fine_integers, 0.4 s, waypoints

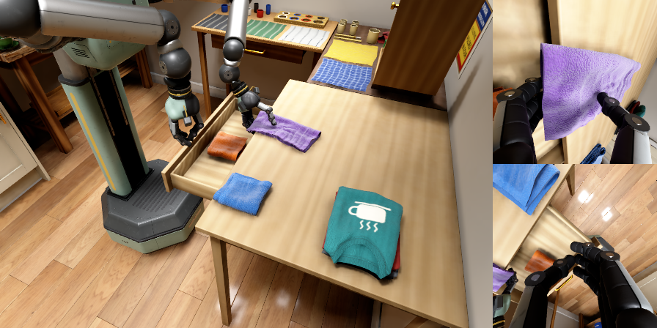R 482 -234 942, -1 0 -100, -71 -71 0, 0, tips 0 -8 144, 23 3 146, 0 6 148, -23 2 146. L 613 86 802, 64 -7 -77, 77 -7 64, 71, tips 0 45 145, 23 -43 147, 0 -44 147, -23 -43 147. Base. Camera 905 -811 1508, -27 66 -70, 92 38 1
48202,-23406,94164,-29025,12010,126,0,0,-826,14414,2303,256,14590,0,612,14755,-2303,238,14622,61341,8646,80221,18917,17178,6159,7061,0,4478,14479,2303,-4312,14679,0,-4353,14697,-2303,-4317,14692,0,0,0

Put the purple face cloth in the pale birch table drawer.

48186,-23397,94180,-29028,12013,119,0,0,-577,14371,2303,230,14608,0,228,14596,-2303,266,14635,61371,8682,83013,18889,17204,6125,7069,0,4526,14536,2303,-4279,14677,0,-4364,14704,-2303,-4371,14693,11,-7,-2
